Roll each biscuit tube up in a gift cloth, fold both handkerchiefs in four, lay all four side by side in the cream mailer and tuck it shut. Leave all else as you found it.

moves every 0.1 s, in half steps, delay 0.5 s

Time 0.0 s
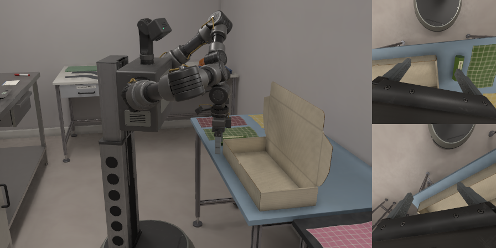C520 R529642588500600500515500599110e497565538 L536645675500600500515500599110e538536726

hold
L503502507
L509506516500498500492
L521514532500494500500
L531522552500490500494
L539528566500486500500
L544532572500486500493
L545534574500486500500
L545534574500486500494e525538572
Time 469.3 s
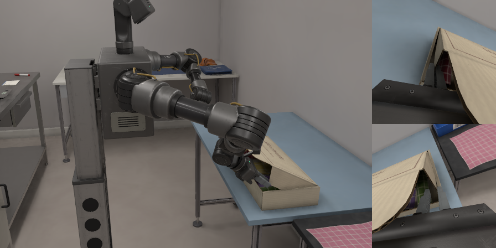C520 R571664555576563514510509401019e539584486 L555665677577563513524490404002e501582727

R495498489e488502481
R489496479500500500497e472500460
R486494469e459504441
R488490466
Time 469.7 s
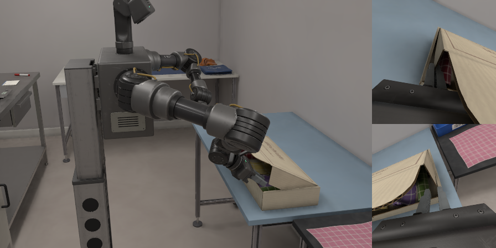C520 R568662555576563514510510401019e538585486 L555665677577563513524490404002e501582727

R490488463
R499490452500500500497
R504492439e419522424
R509490435502500499497e429496433
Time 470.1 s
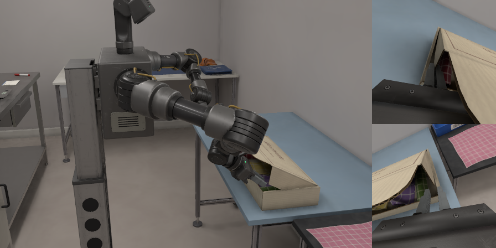C520 R567663553576564513510509401019e536586482 L555666677577563513524490404002e501582727

R512486438503500501500e444474446
R513478460505500507497e476446469
R510470478508502514500
R510462487511506519500
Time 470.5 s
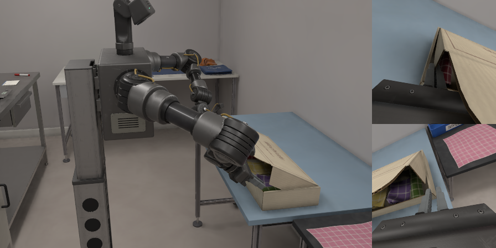C520 R565661545575564513509509401013e526588469 L555666677577563513524490403002e501583728

R510456487513508525500
R512448488515510529497
R513444490514512531500
R513446494514514531500
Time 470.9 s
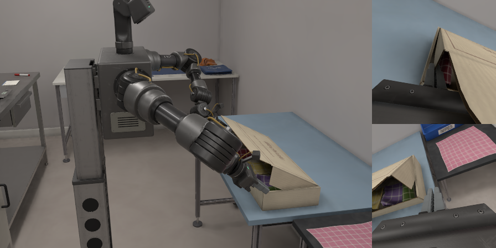C520 R567658533575565514509511401003e515584459 L555665677577563513524490404002e501582727

R511460506512518528500
R509474516509522525500
R508484523508526523500
R507488527508528523500
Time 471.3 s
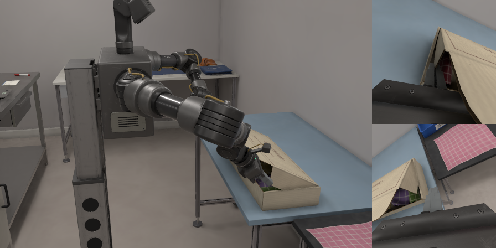C520 R568649531565574518503522402000e517569459 L555666677577563513524490404002e501582727

R506492528507528521500
R506492528507528521500
R506490530507528521500
R508490529507528521500
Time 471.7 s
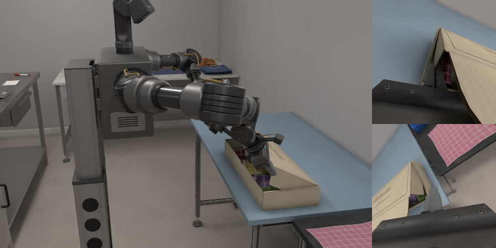C520 R570641531552583519487530405000e520559463 L555666677577563513524490404002e501582727

R506490530507528521500
R506490528507528521500
R506488528508528523500
R506488530509528520500
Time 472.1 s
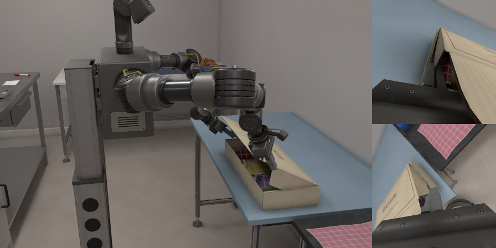C520 R572639538541590514461531413000e529551475 L555666677577563513524490404002e501582727

R506490528509528520500
R505492531507526521500
R505496541506526519500
R504502555503526516500
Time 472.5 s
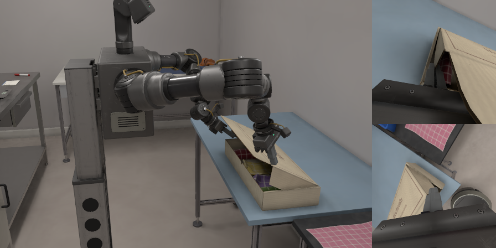C520 R573637543531594512443528423000e533549481 L555666677577563513524490404002e501582727

R503510566502526514500e531496572
R502514575498524512500e533500582
R501516578498522512500e531506587
R500516581498522512500
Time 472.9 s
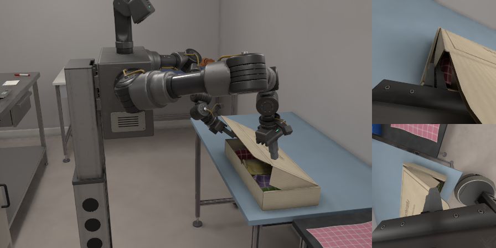C520 R574634550518598513424522439000e538547490 L555666677577563513524490404002e501582727

R501516582498524512500
R501516582498524510500
R501516582498524510500
R501518578498524510500
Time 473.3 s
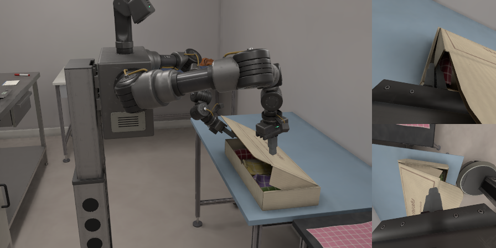C520 R575636561511599511413515452000e543547501 L555666677577563513524490404002e501582727

R502518569500520509500
R500518555499516507500
R500518530
R501518513501504502500
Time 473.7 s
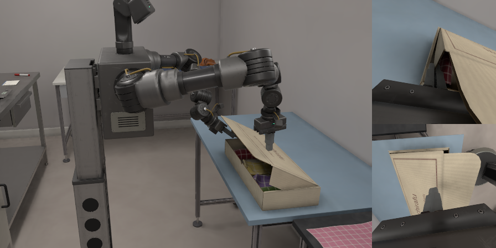C520 R575639578505600508406507467000e548550519 L555666677577563513524490404002e501582727

R503518501
R502518499
R502516499 L501502502
R500512500
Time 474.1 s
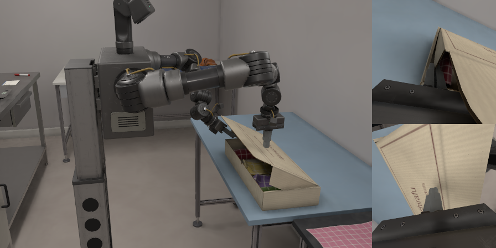C520 R576643592499600507402501481000e550554535 L555666677577563513524490403002e501582727

R500506500
hold
hold
L501502502501500502510
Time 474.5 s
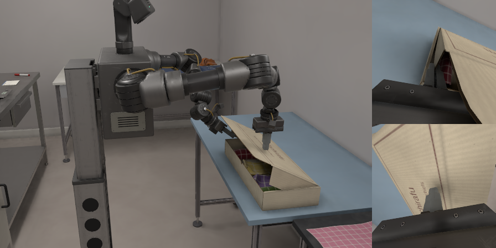C520 R576647593499600507401500483000e551557537 L555666677577563513524490404002e501582727

L501502502501500502506e492512506
L498502501498498501509
hold
L493498499500500500511
L488496498
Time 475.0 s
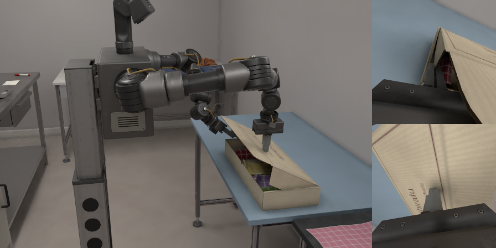C520 R576648593499600507401500483000e551558537 L555666677577563513524490403002e501582727

L481494497
L474490496
L469488498
L467488504
